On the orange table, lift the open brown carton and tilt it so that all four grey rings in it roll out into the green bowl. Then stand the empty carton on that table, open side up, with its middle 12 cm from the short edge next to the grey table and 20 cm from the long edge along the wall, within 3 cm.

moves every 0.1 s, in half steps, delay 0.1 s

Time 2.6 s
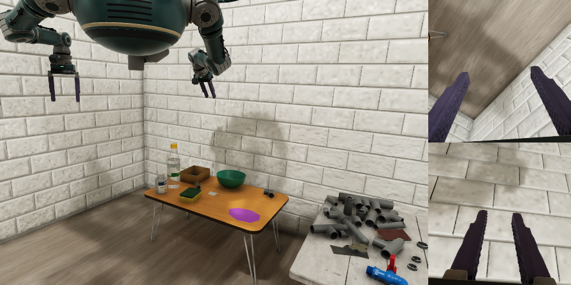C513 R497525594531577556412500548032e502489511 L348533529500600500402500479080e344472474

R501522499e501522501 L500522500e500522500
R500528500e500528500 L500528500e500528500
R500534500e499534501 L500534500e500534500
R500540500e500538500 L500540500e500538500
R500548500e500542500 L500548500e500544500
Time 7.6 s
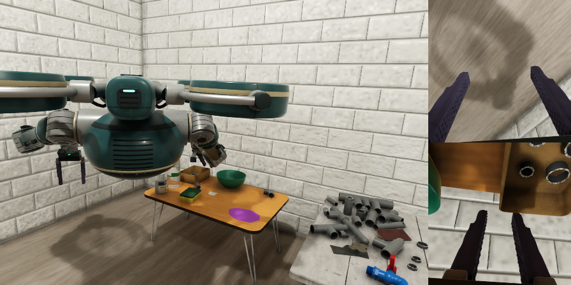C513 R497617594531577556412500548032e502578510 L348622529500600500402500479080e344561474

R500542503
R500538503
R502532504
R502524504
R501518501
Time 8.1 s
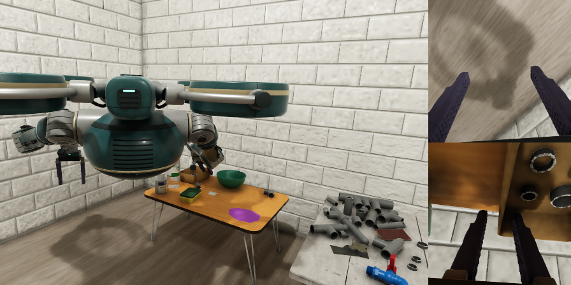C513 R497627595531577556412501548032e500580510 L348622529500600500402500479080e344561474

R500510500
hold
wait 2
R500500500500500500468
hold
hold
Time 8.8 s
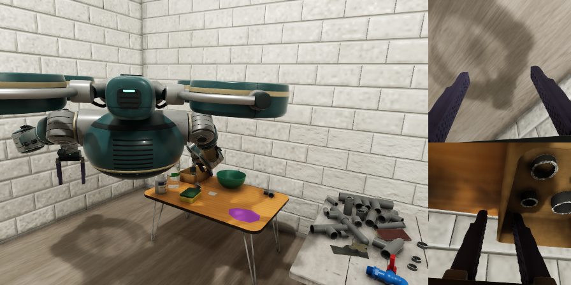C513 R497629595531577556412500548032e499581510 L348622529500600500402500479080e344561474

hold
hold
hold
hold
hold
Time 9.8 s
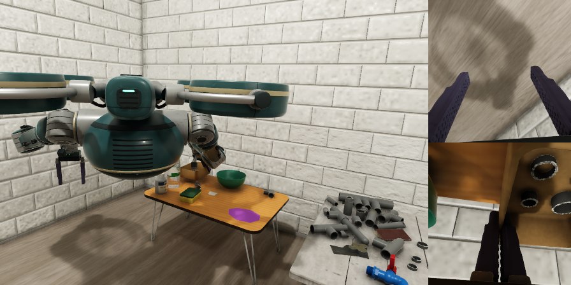C513 R498621594530577557411500546002e502580509 L348622529500600500402500479080e344561474

R545424489500472500500
R557432484500464500500
R565444478500462500500
R569456474496464499500 L500500500
R568466472488466495500
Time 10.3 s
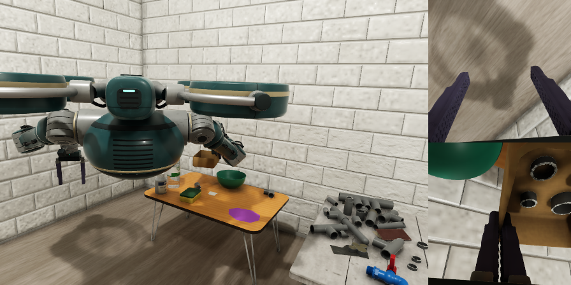C513 R512602589513577563402501519002e521575504 L348622529500600500402500479080e344561474

R564474471482470490500
R559480473478474486500
R555486474476478481500
R557490473476478479500
R559494470476480479500
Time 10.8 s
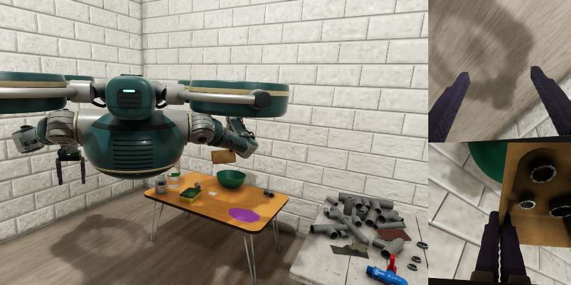C513 R529597582508586550401514492002e531565500 L348622529500600500402500479080e344561474

R559496470478480477500
R562496467479480476500
R562496467479480476500
R565498467482484478500
R569498465486488482500
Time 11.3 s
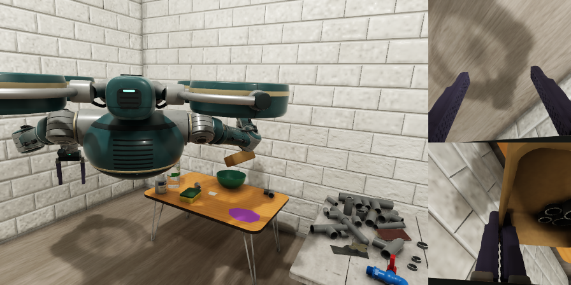C513 R545596573519592534410530469002e534559500 L348622529500600500402500479080e344561474

R562498467491492486500
R552498472
R533500481498500496500
R515500492499500499500
hold
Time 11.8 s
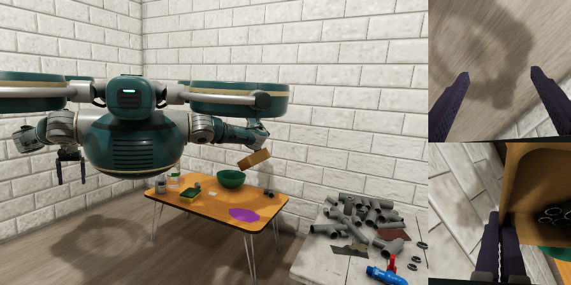C513 R559595566525592530414536463002e538555495 L348622529500600500402500479080e344561474

hold
hold
R499498507497494495500
R497496516492488488500
R494492524489482482500
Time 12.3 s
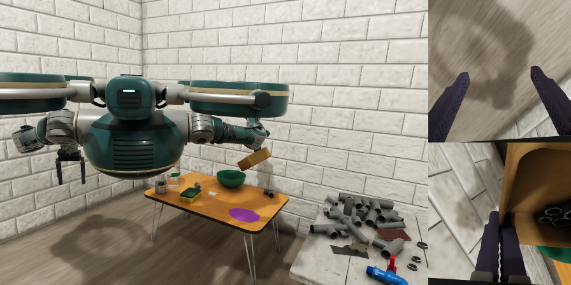C513 R559595567527592529417537459002e538556496 L348622529500600500402500479080e344561474

R489490530487478478500
R486490530489478474500
R485490532490478472500
R482492529490476472500
R479494529490476472500
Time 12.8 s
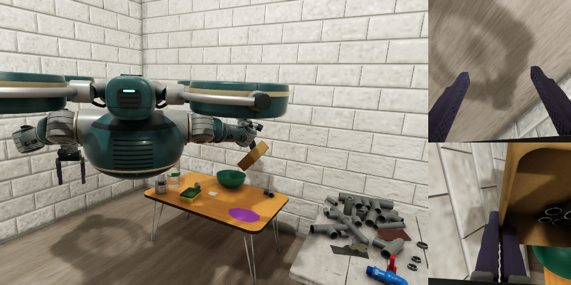C513 R555593575541587526436548440002e530555505 L348622529500600500402500479080e344561474

R477496528491476474500
R474498525494476473500
R471498523496476472500
R470500521496476472500
R469500520497476473500
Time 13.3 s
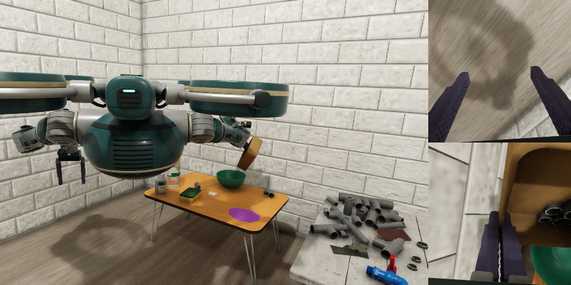C513 R548592582557576532466557425002e525557509 L348622529500600500402500479080e344561474

R466502517498476472500
R465502515498476472500
R465504512500476473500
R462504509501476472500
R463506505504476471500
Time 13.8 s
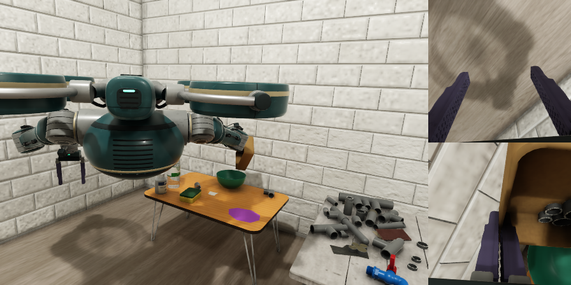C513 R539592586566560546499561421002e523561509 L348622529500600500402500479080e344561474

R462506503504476471500
R465506500506476473500
R466508499507476474500
R467508498507476474500
R466508493508476473500
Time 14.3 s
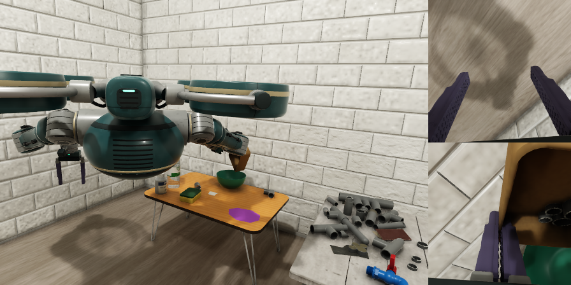C513 R529594587567539564533561428002e524566506 L348622529500600500402500479080e344561474

R465508491510478474500
R467508489513476474500
R468508488514476475500
R469510483514476475500
R471510482516476476500
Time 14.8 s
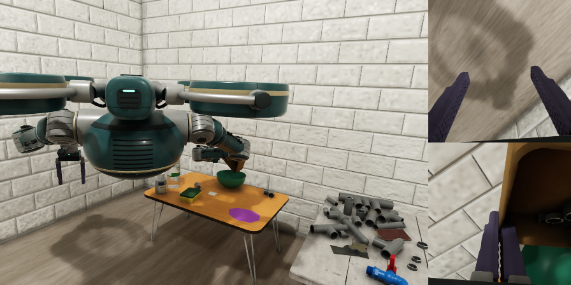C513 R519596584557515581562556445002e526570502 L348622529500600500402500479080e344561474

R472508480517476478500e508508485
R475508477517476478500e506508487
R478508477519476476500e505512486
R480508477519478479500e504514487
R483508477519480482500
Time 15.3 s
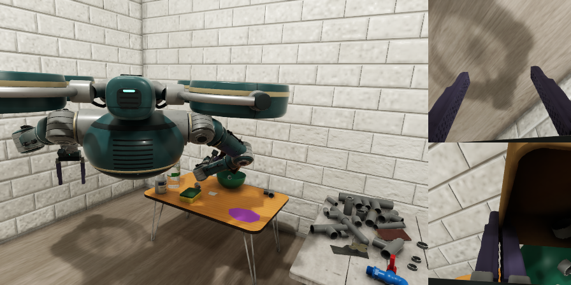C513 R512599578538490592583547471002e528573498 L348622529500600500402500479080e344561474

R486508480516482485500
R488508481514484488500
R489506485512486489500
R494504492
hold
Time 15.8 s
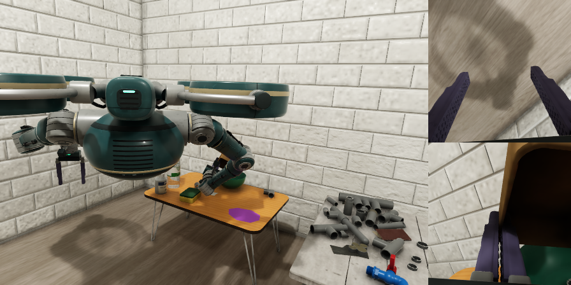C513 R509601573522474594591540490002e528576495 L348622529500600500402500479080e344562474

R501500501500500500500
hold
hold
R507496507495508503500
R515492516490516508500
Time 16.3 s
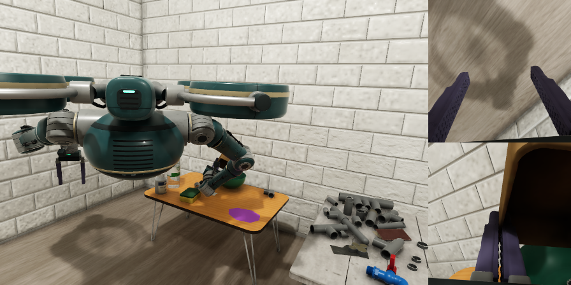C513 R509601573522474594591540489002e528576495 L348622529500600500402500479080e344562474

R521486522486520512500
R524486524484524515500
R527486524482526517500
R527486524484528518500
R527486521485528519500
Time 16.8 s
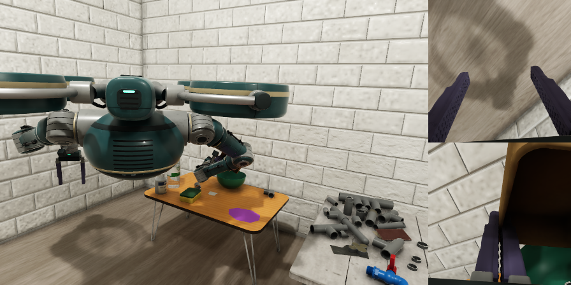C513 R516597579544492589580548465002e528574498 L348622529500600500402500479080e344562474

R526488518485528519500
R528488514486528522500
R529488513487528523500
R528488511488526522500
R527488508490526523500
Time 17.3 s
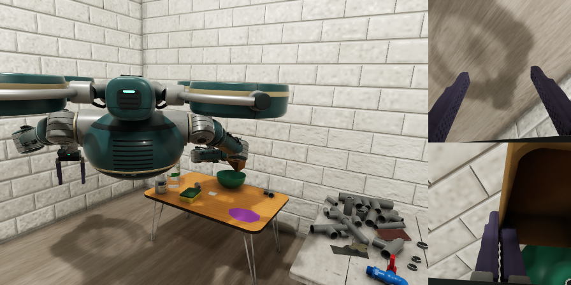C513 R523594583566514574557556439002e525571503 L348622529500600500402500479080e344562474

R527490506491526525500
R527490506492526527500
R526492504493524526500
R527492500494524527500
R527492497496524529500
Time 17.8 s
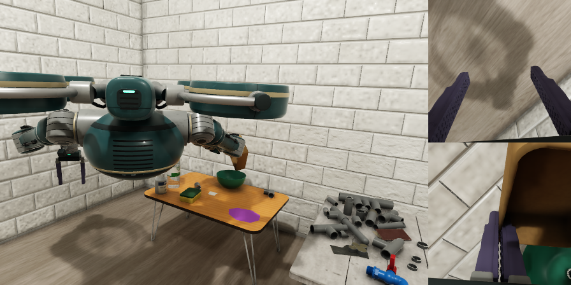C513 R530591585575536555526560425002e521568508 L348622529500600500402500479080e344562474

R525494496496522529500
R522494493497522530500
R522496490499520531500
R521496489500518533500
R520498486500518533500
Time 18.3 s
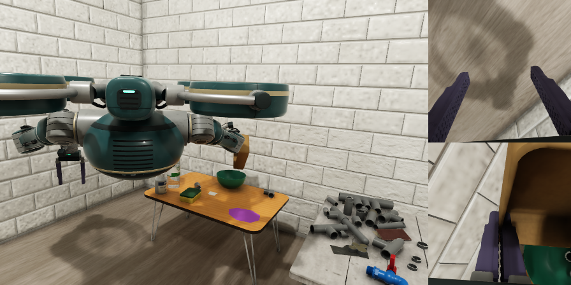C513 R537590583571559539493561421002e520564511 L348622529500600500402500479080e344562474

R520498483502516534500
R519500482502514534500e525482487
R516500482505510534500
R514502478505508537500
R511506475505506537500
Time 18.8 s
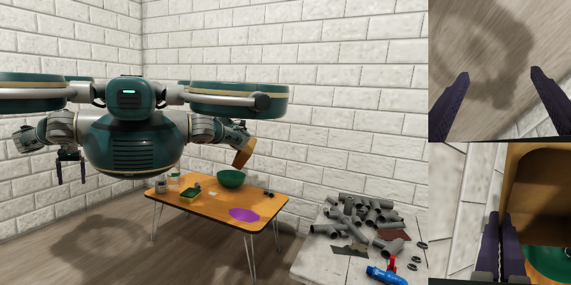C513 R542590578552578533464556425002e525560509 L348622529500600500402500479080e344562474

R509506475505504537500
R507506474505500537500
R504508474505498537500
R503510473505496537500
R503510473503494538500
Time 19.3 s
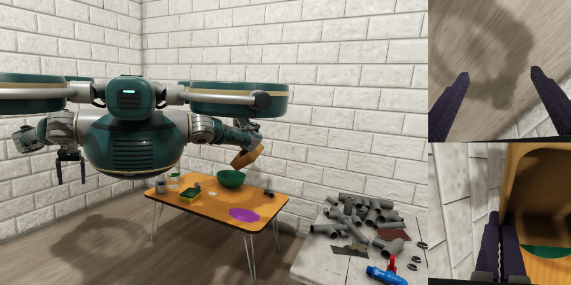C513 R543592571523590536445543428002e535558499 L348622529500600500402500479080e344562474

R501510472502490537500
R497512473503490535500
R496514472503488535500
R494514471500486535500
R493514472500486535500
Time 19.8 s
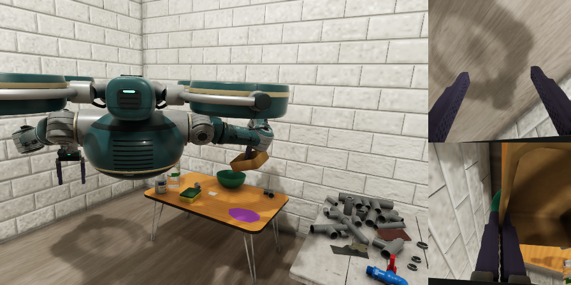C513 R543595564488591540441526424002e543555488 L348622529500600500402500479080e344562474

R493514472499486534500
R491518468499484534500
R491524465498482533500
R492536452496482531500
R493546442496484529500
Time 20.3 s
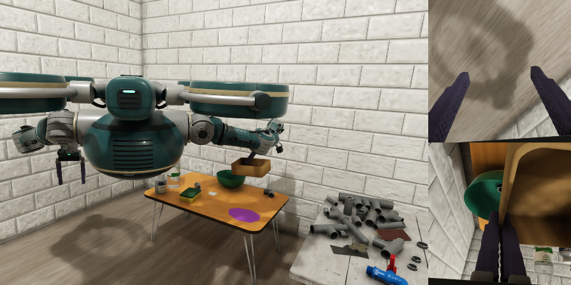C513 R541600555455582535447507415002e543558485 L348622529500600500402500479080e344562474

R495564437498490517500e496544472
R498578436497496506500e495554455
R501582445
R501578460
R500562479
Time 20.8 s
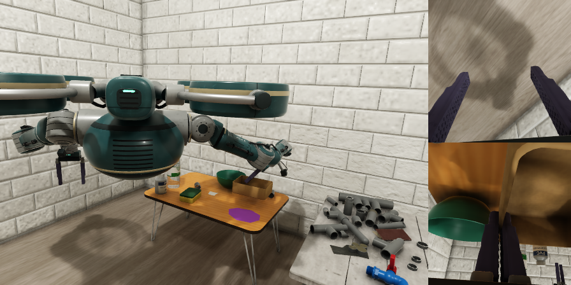C513 R541619540444577530452500412002e542568478 L348622529500600500402500479080e344562474

R502544491
R501528499
R500520500
hold
hold
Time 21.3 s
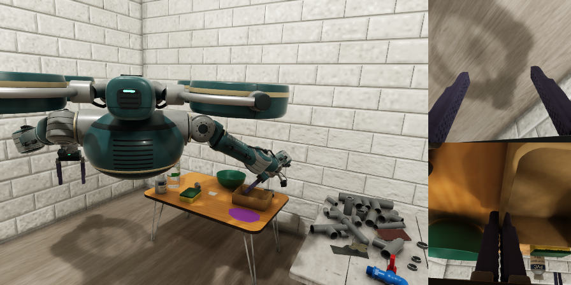C513 R541629538444577530452500412002e540573477 L348622529500600500402500479080e344561474

hold
R501500501500500500530
hold
R500500500
hold
hold
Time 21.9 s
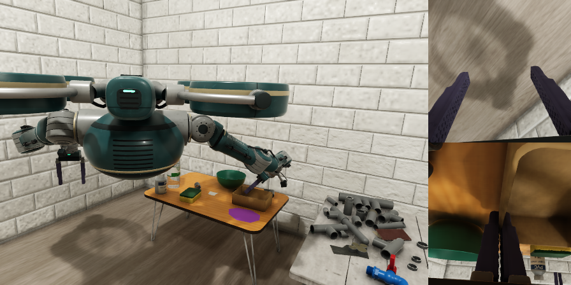C513 R541629538444577530452500412002e540573477 L348622529500600500402500479080e344561474

hold
hold
hold
R500498500
R503476497
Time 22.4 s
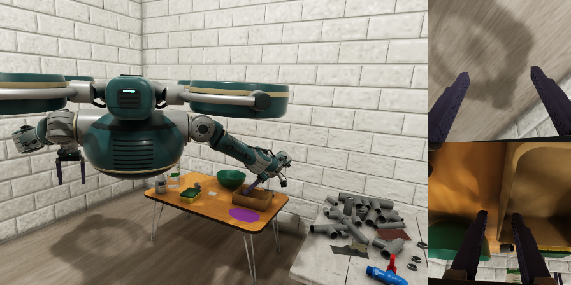C513 R541629538444577530452500412032e540573477 L348622529500600500402500479080e344561474

R505450497
R512430492
R516420491
R522420487
R525430487
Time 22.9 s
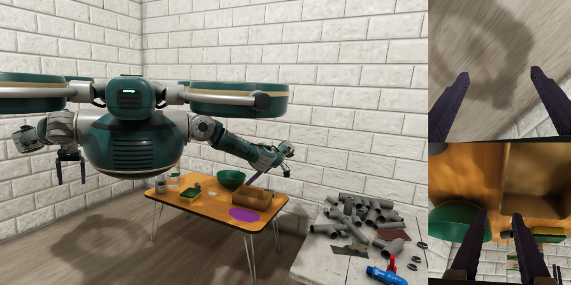C513 R543615536444577531452500412032e543568474 L348622529500600500402500479080e344561474

R523444486
R519460488
R512478492
hold
hold
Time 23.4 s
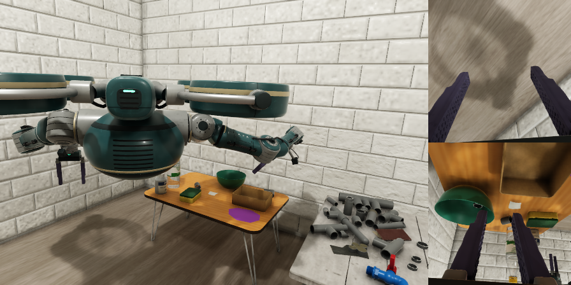C513 R549602533444577530452500412032e545562474 L348622529500600500402500479080e344561474

hold
hold
hold
hold
hold
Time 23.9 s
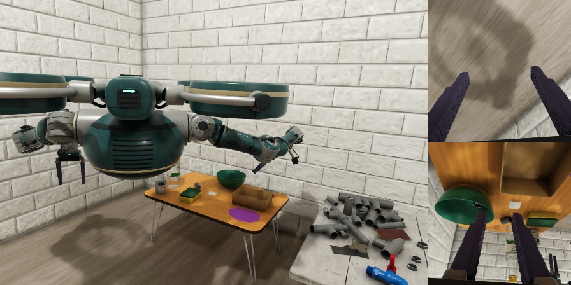C513 R549602533444577530452500412032e545561474 L348622529500600500402500479080e344561474

hold
hold
hold
hold
hold
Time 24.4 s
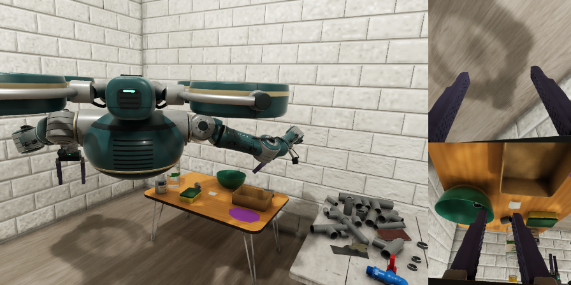C513 R549602533444577530452500412032e545561474 L348622529500600500402500479080e344561474

done
